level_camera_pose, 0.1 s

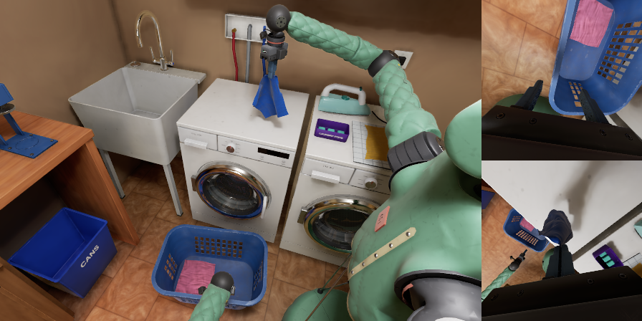R 143 433 1005, 0 100 0, 73 0 68, 2. L -29 1160 403, 4 98 19, 11 -20 97, 71. Camera 1549, 2 68 74, 100 -3 0
R536608501500600500573500568002 L493790351504598519511480597071

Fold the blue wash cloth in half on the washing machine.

R536608501500600500573500568000 L493790350504598520511480597071
